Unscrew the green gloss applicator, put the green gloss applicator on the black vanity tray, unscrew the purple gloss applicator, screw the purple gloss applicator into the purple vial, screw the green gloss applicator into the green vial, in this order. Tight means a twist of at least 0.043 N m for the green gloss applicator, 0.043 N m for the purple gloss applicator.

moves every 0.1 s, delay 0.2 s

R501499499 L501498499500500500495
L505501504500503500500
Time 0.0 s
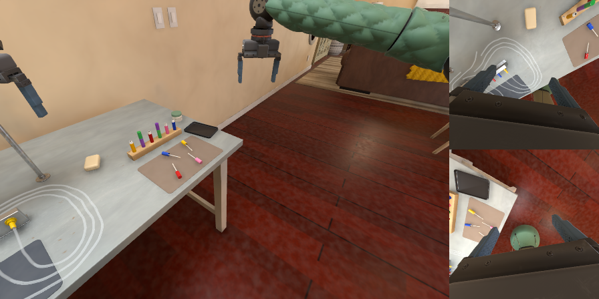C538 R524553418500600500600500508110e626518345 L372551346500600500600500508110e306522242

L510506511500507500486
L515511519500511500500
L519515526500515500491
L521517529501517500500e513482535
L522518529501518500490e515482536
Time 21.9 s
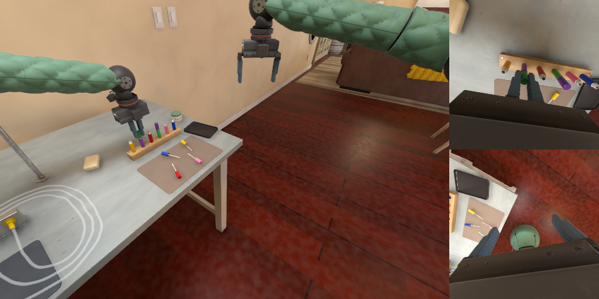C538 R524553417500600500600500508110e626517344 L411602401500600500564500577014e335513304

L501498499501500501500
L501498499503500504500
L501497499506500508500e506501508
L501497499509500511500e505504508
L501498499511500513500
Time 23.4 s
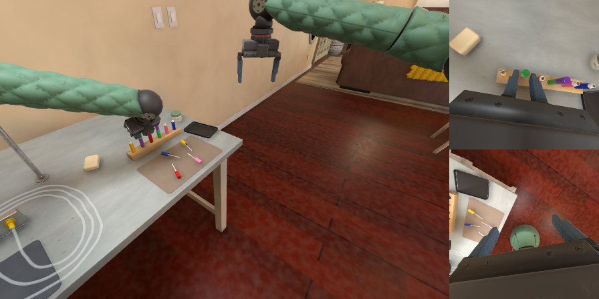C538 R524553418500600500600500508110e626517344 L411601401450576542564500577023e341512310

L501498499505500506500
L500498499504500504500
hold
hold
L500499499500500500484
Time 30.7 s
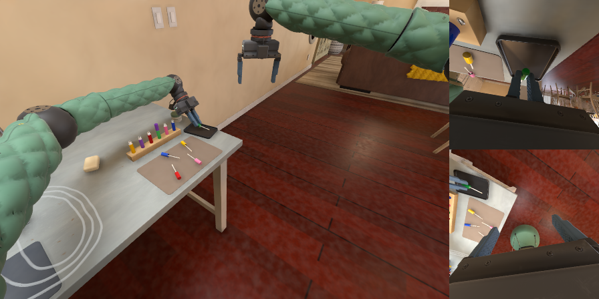C538 R524554417500600500600500508110e626518344 L463614443552577463558500582014e382560347

L496498501
hold
hold
hold
hold
hold
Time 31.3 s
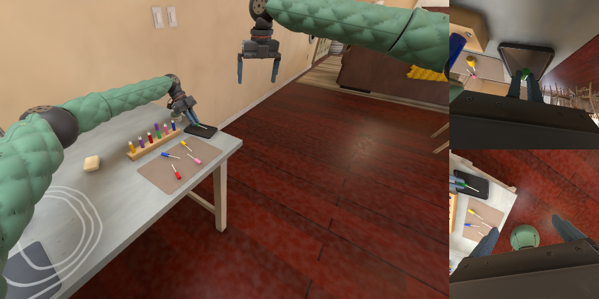C538 R524554417500600500600500508110e626518344 L461614444552577463558500582014e383560347

L500499499
hold
hold
L500498499
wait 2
L499501498
L499503498
L500504499
L500504499
L500504499
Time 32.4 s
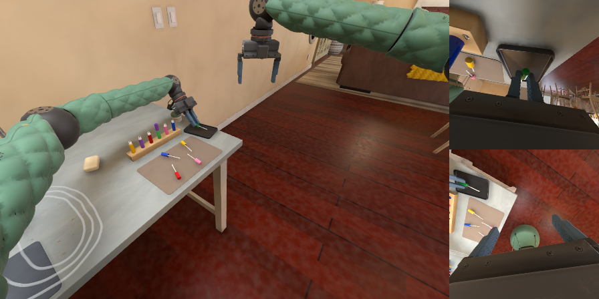C538 R524554417500600500600500508110e626518344 L461615444552577463558500582014e383561347

L499503499
L499502498
L499501498
L499500499
L500500499e514503506
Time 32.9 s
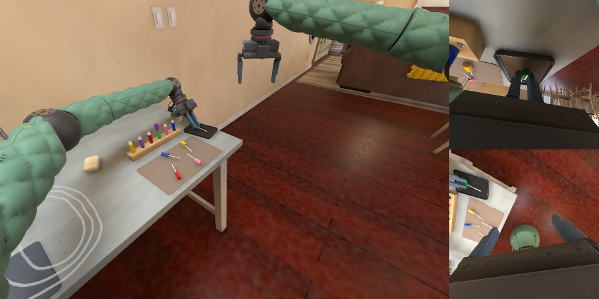C538 R524554417500600500600500508110e626518344 L461618444552577463558500582014e383562347

L500500499
L499499499
L499500499
hold
L500501498
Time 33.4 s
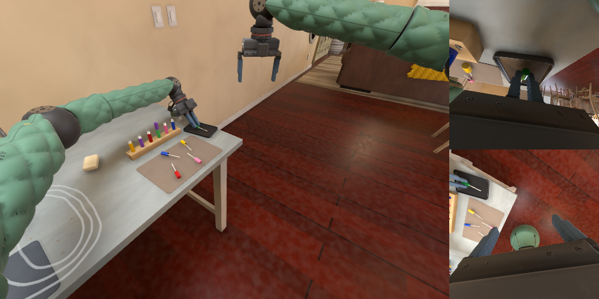C538 R524553417500600500600500508110e626517343 L461618444552577463558500582014e384561347

hold
L499498498
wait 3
L500498499
hold
L500499499500500500514
hold
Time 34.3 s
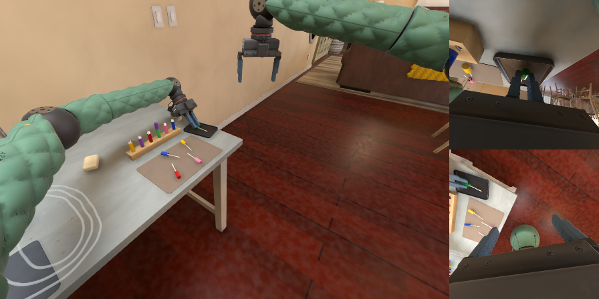C538 R524553417500600500600500508110e626517344 L461618444552577463558500582014e383561347

hold
hold
hold
hold
L499495498
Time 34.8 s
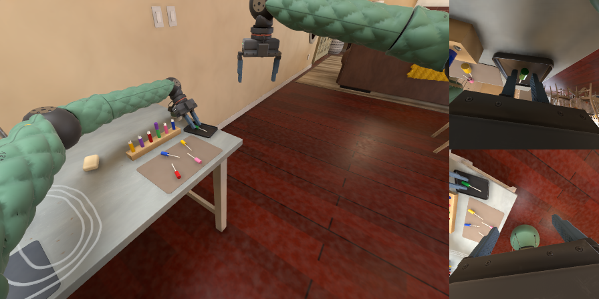C538 R524553417500600500600500508110e626517343 L461618444552577463558500582028e384561348

L497485497501501500500
L494474495502502502500
L485466489505504506500
Re494504505 L476462483507507509503e485472494
L471463479509509511500e482468491
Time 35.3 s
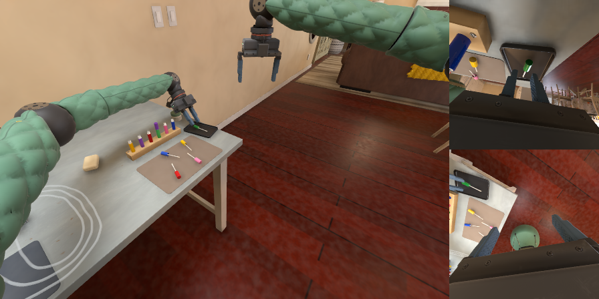C538 R524553417500600500600500508110e626517343 L460611443549579463560500580028e382558347

L470468478510509512505
L469477478511509511500
L468485478511510511500
L469490478511510511500e478485484
L470491479512509510500e477485482
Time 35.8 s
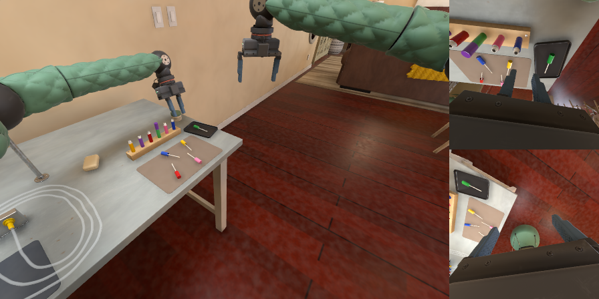C538 R524553417500600500600500508110e626517344 L444595432525593474572499569033e365540338

L470490478512509510500e476487480
L470491478512509509503e477492481
L474493481511508508500e479494481
L480497485508506506500e486498487
L489504491504504503500e494503495
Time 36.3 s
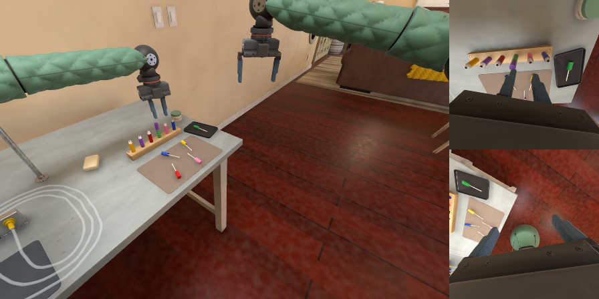C538 R524553417500600500600500508110e626517344 L427591421504600494583500556036e349531324

L497509497
L500506499
hold
R501498498 L500498498501500500500
hold
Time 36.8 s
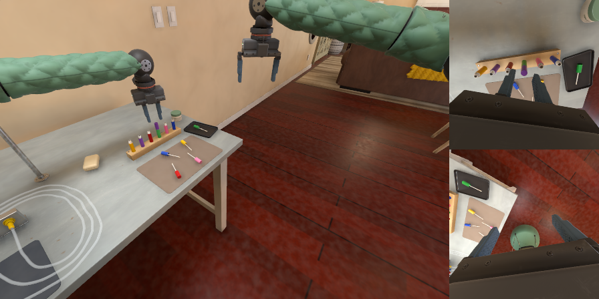C538 R524553417500600500600500508110e626517344 L423593418500600499586500551036e343530319

hold
hold
hold
L502499500
hold
hold
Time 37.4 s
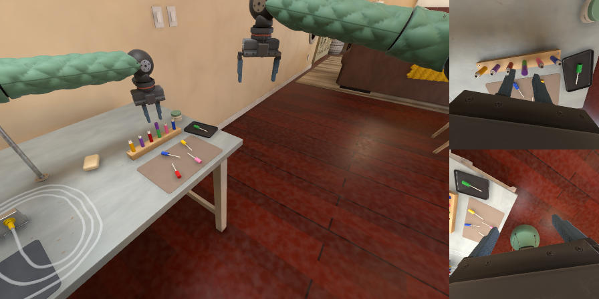C538 R524553417500600500600500508110e626517344 L423593418500600500586500551036e343530319

L501499499500500500494
L501508499
L500517499500500500489
L499520499
L499516499
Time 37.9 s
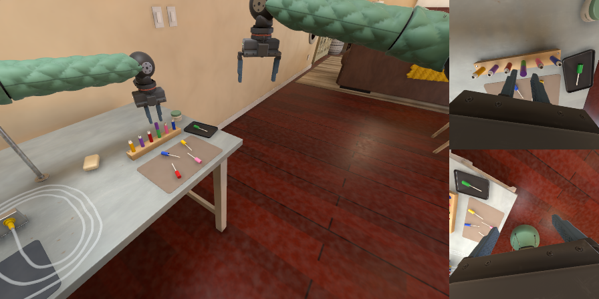C538 R524553417500600500600500508110e626517344 L424596418500600500586500551024e343531319

L500508499
hold
hold
L501498499500500500483
hold
hold
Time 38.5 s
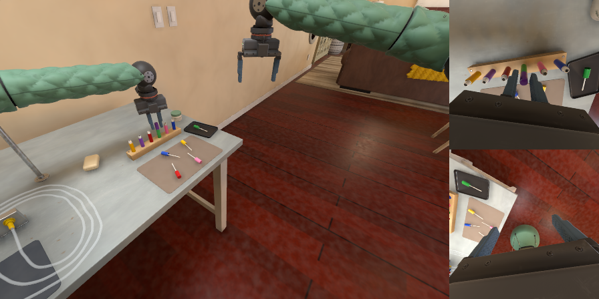C538 R524553417500600500600500508110e626517344 L423602418500600500586500551025e343535320

hold
hold
hold
L501498499500496500500
L501498499500479500500e506500506
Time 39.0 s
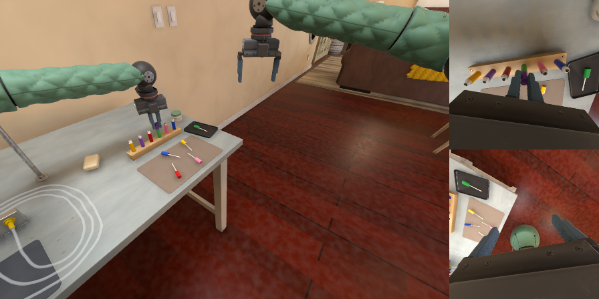C538 R524553417500600500600500508110e626517344 L423602418500600500586500551014e343535320

L501498499500460500500
L501498499500451501500e507498506
L501498499500451500500
L501498499500451500500e507498506
L501498499500450500500
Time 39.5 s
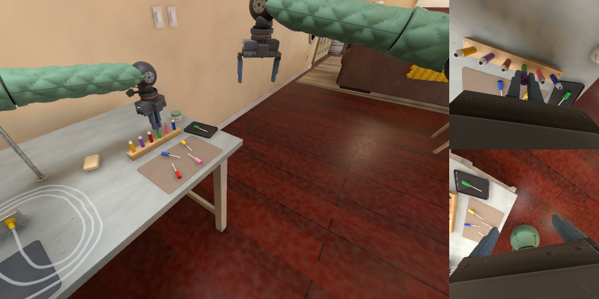C538 R524553417500600500600500508110e626517344 L423603418500600500542500591014e343533320

L501498499500451500500e507498506
L501498499500454500510
L501498500500471500508
hold
hold
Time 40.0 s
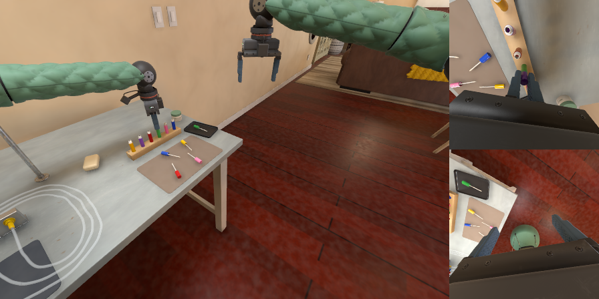C538 R524553417500600500600500508110e626517344 L423602418500600500456500590022e344530320

hold
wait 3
L499498498
hold
hold
hold
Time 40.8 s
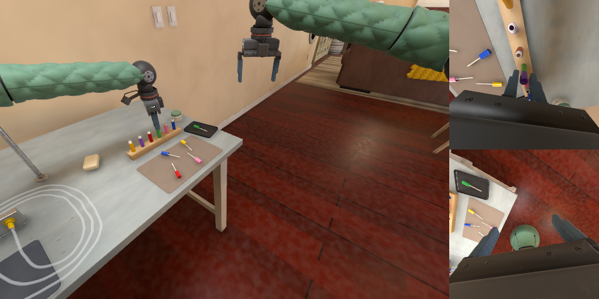C538 R524553417500600500600500508110e626517344 L423602418500600500454500589022e344530320

L501499499500522500500
L501499499500544500500e505506506
L500499499500552500500
L500498499500552500500
L500499499500552500500e504510506
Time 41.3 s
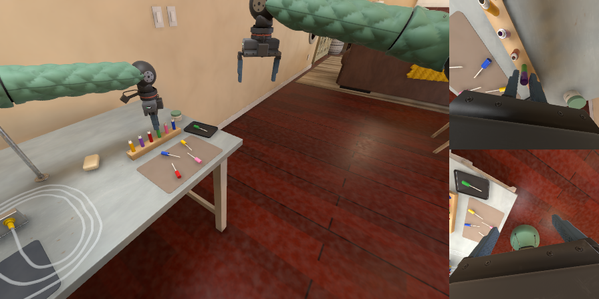C538 R524553417500600500600500508110e626517344 L423602417500600500485500599022e343531320

L500498499500552500500
L501497499500552500500e505507506
L501499499500553500500
L501499499500553500500e504508505
L500499499500553500500
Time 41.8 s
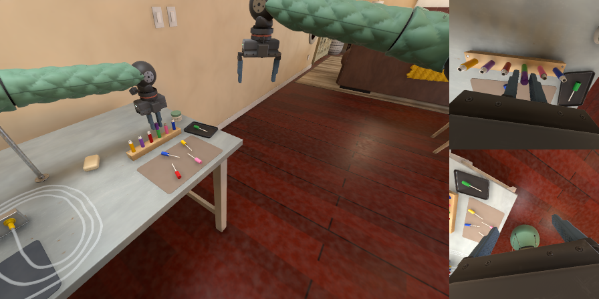C538 R524553417500600500600500508110e626517344 L423602418500600500576500565022e343534320

L500498499500552500500e504507505
L500499499500553500500
L500498499500553500500e505507506
L500499499500551500500
L501498499501552500500e505504505
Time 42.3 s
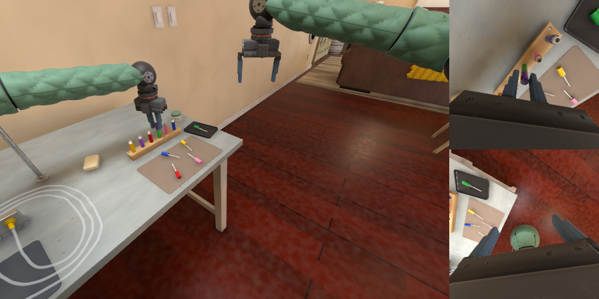C538 R524553417500600500600500508110e626517344 L423603418500600500595500470022e342537320

L501499499500553500500
L501497499500552500500
L501498499500552500500e505507506
L500499499500553500500
L500498499500552500500e505504505
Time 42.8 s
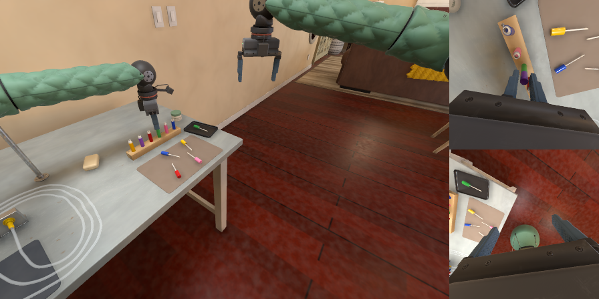C538 R524553417500600500600500508110e626517344 L423602418500600500526500403022e342539320

L500499499500552500500
L501498499501553500500
L501498499501552500500e504507505
L500499498500553500500
L501499499500552500500e506504506
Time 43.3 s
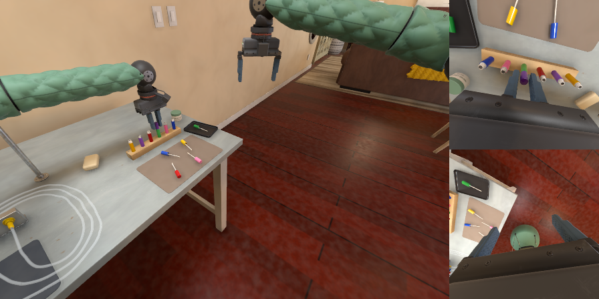C538 R524552417500600500600500508110e626517344 L423602418500600500432500426022e342540320

L500499499500552500500
L500497499500552500500e505507506
L500499499500550500500
L501498499500530500500
hold
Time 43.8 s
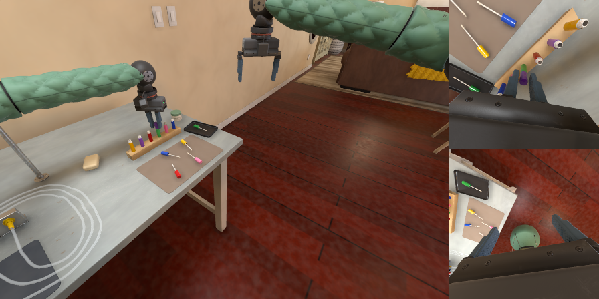C538 R524553417500600500600500508110e626517344 L423603417500600499402500519022e342542320

hold
L500499499501500500486
hold
hold
hold
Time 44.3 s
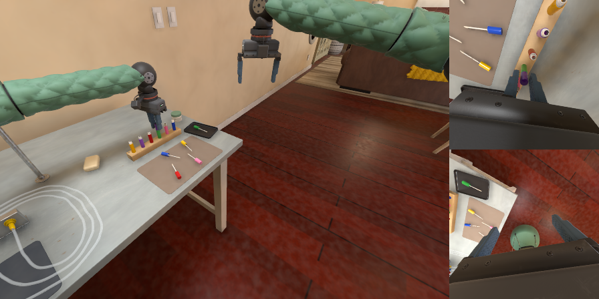C538 R524554417500600500600500508110e626518344 L423603417500600500410500544022e342544320

L501498499500496500500e506499505
L501498499500477500500e506498505
L501498499500458500504
L500498500500449500500e505501505
L500498500500447500500
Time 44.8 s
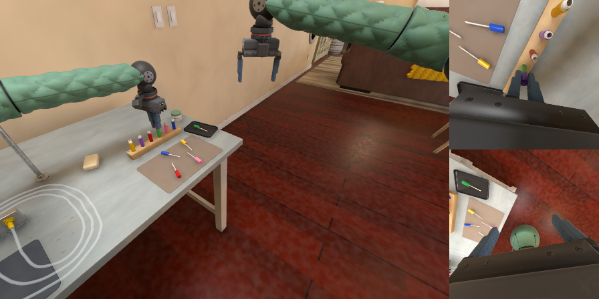C538 R524553417500600500600500508110e626517344 L423602417500600500405500530014e342541320

L500498500500446500500e505502505
L500498500500447500500
L500498499500447500500e505500505
L500498499500448500500
L499498499500448500500e505498504
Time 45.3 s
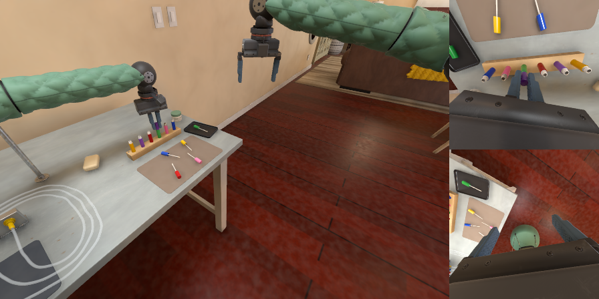C538 R524553417500600500600500508110e626517344 L423603417500600500423500436014e342541320

L499498499500448500500
L499498499500447500500
L499498499500448500500e506499506
L499498499500447500500
L499498498500447501500e506500506
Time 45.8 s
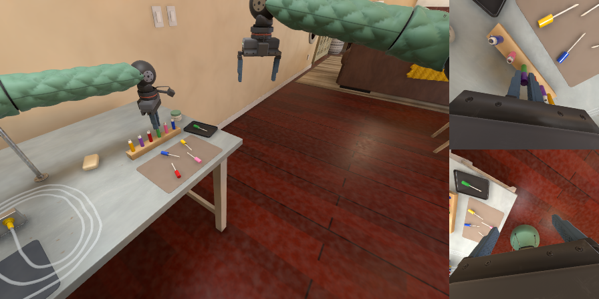C538 R524552417500600500600500508110e626517344 L423602417500600500512500401014e342539320

L499498498500446501500e506497505
L499498498500447500500
L499498498500448500500
L500498498499447500500e506498505
L500498498499448500500
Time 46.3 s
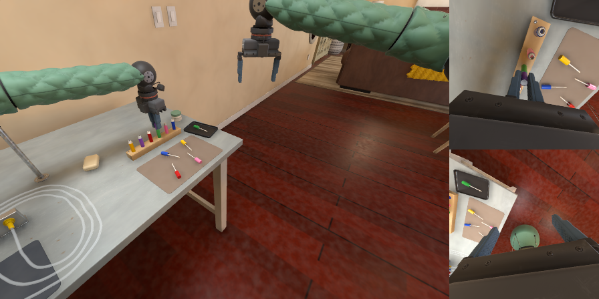C538 R524553417500600500600500508110e626517344 L423602418500600501591500458014e342536319

L500498497500447500500
L500498497500447500500e505500505
L500498497499447500500
L501498498499446500500e507498506
L501498498500448500500
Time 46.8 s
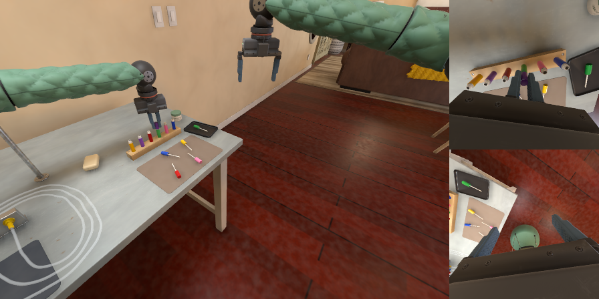C538 R524553417500600500600500508110e626517344 L423602418500600501584500554014e343534319

L501498498500448500500e507497506
L501498498500448500500
L501498498500447500500
L501498498500451499510e506498505
L501498499500469500508
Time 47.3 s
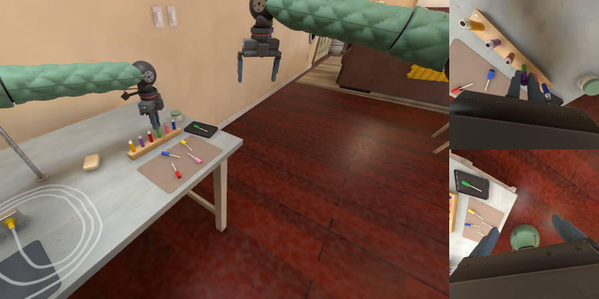C538 R524553417500600500600500508110e626517344 L423602418499600500499500600014e344531320

L501497499500489500500
hold
hold
hold
L500499499500523500500
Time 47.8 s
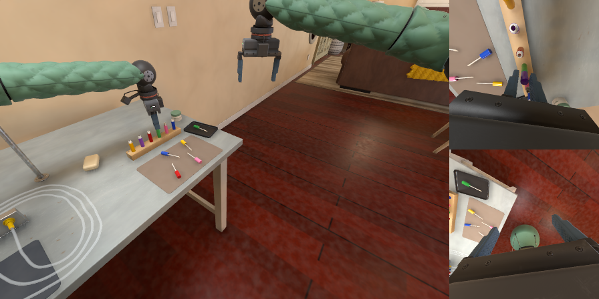C538 R524553417500600500600500508110e626517344 L423602417500600500453500588022e344529319

L500499499500545500500
L500499499500552500500e504509506
L500498499500553500500
L500498499500553500500e505507506
L500499499500553500500
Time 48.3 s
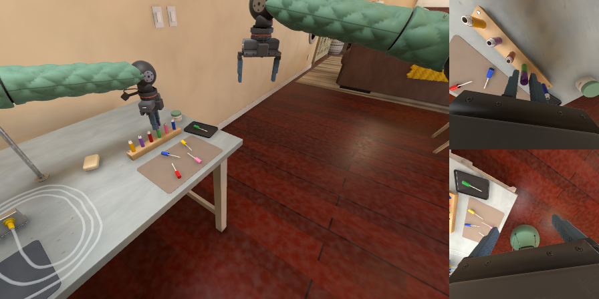C538 R524553417500600500600500508110e626518344 L423602417500600500515500599022e343532319

L501498499500553500500
L500499499500552500500e504507505
L500499499500553500500
L501498499500553500500e504507505
L501499499500552500500
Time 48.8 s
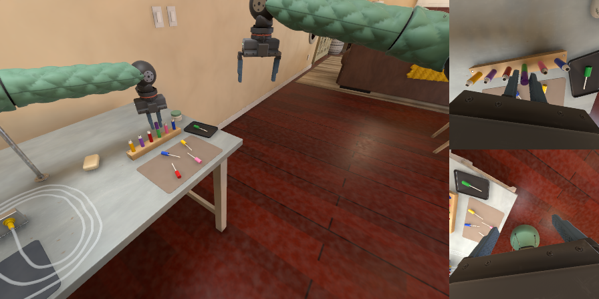C538 R524553417500600500600500508110e626517344 L423602417500600500592500540022e343534320

L500498499501552500500e504507505
L500499499500552500500
L500498499500552500500e505507506
L501498499500554500500
L501498499500553500500e505508506
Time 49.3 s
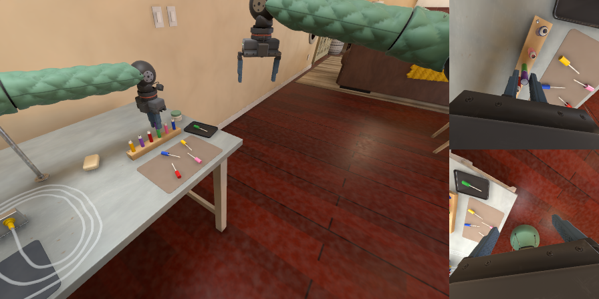C538 R524553417500600500600500508110e626517344 L423602417500600500583500444022e342537320

L500499499500553500500
L500498499501552500500e505507506
L500498499501553500500
L501498499500553500500e506504506
L501499499500553500500
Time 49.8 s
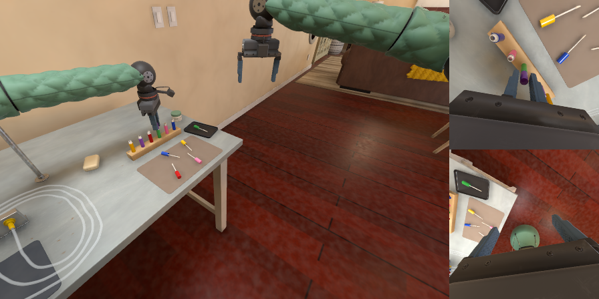C538 R524553417500600500600500508110e626518344 L423602417500600500496500400022e342539320

L501498499500552500500e505505505
L500499499500552500500
L500499499500553500500
L500499499500553500500e505507506
L501498499501553500500
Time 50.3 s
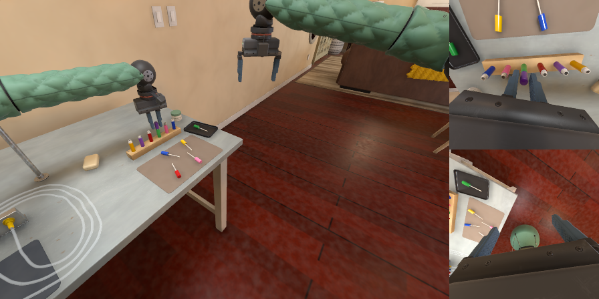C538 R524552417500600500600500508110e626517344 L423602418500600500413500450022e342540320

L501497499501553500500e505503505
L500499499500549500500
L500498499500531500500
L500498499500510500500
hold
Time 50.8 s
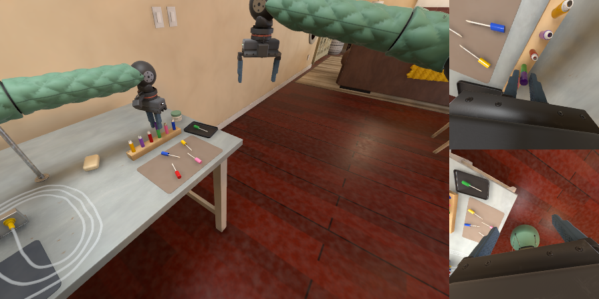C538 R524553417500600500600500508110e626517344 L423602418500600500409500541022e342542320

L501499499500500500486
hold
hold
hold
L500498499500496500500
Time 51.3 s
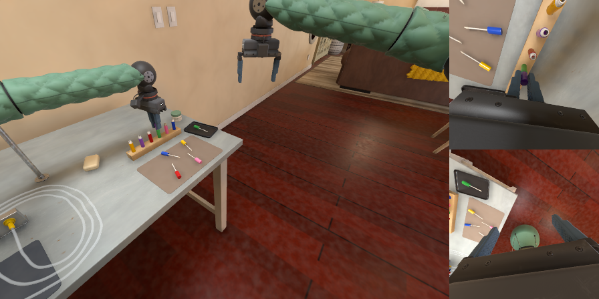C538 R524553417500600500600500508110e626517344 L423602417500600500411500545014e342543320

L500498499500477500500e505502505
L500498499500458500504
L500498499500450500500e505500505
L500498499500448500500
L500498499500446501500e506498505
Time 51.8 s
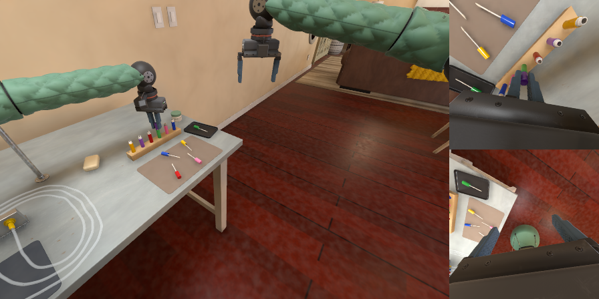C538 R524553417500600500600500508110e626518344 L423603417501600499400501503014e342543320

L500498499500448501500
L500498499500447500500e506501506
L500498499500448500500
L500498499500448501500e506498505
L499498499500448500500
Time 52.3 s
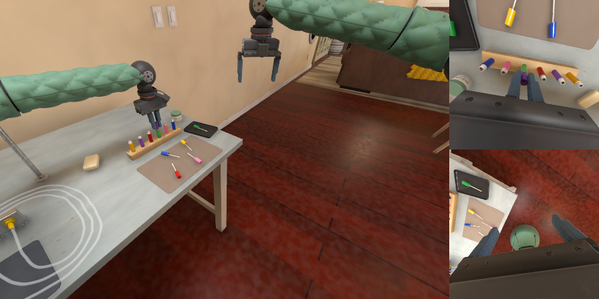C538 R524553417500600500600500508110e626518344 L423602417501600500445500416014e342541320

L499498499500447500500e505501505
L499498499500448500500
L500498499500447500500e506499506
L500498499500447500500
L500498499500448500500e507497506
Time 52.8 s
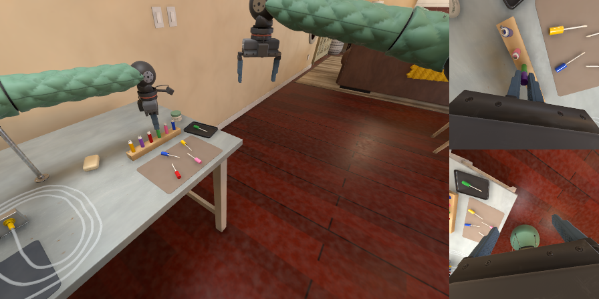C538 R524553417500600500600500508110e626517344 L423602418501600501541500409014e342539319

L499498498499448500500
L499498498499447500500
L500498498500448500500e506500506
L500498498500447500500
L500498498500447500500e507497506
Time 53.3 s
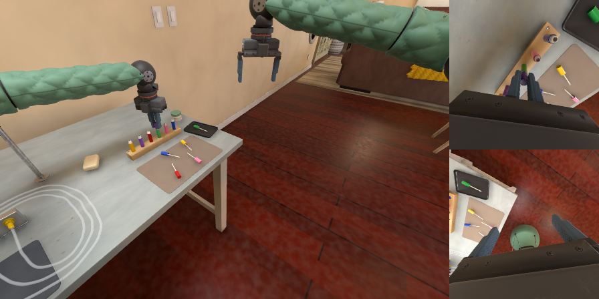C538 R524553417500600500600500508110e626517344 L423602418500600500599500486014e342537319

L500498498499448500500
L500498498499448500500e507498506
L500498498500448500500
L500498498500448500500
L500498498500448500500e506500506
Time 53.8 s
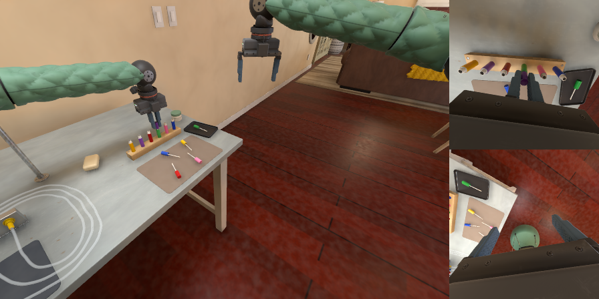C538 R524553417500600500600500508110e626517344 L423602418500600500564500577014e343533319

L500498498500447500500
L500498499500448500500e507497506
L500498499500451500510
L500498499500470500508
hold
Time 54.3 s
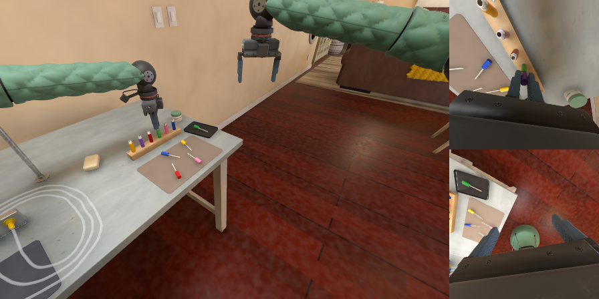C538 R524553417500600500600500508110e626517344 L423602418500600500470500595014e343531319

hold
hold
L500498499500500500500
hold
hold
